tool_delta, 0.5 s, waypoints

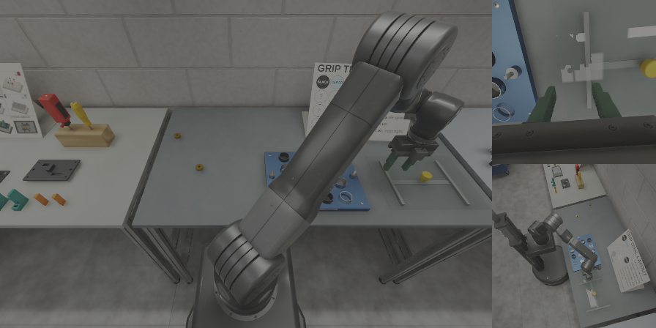R 502 571 487, -1 100 0, 100 1 0, 52. Base. Head 0 49. Camera 670, 0 75 66, 100 0 0

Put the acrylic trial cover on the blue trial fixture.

R508637512499500500500 B500500500 E499500
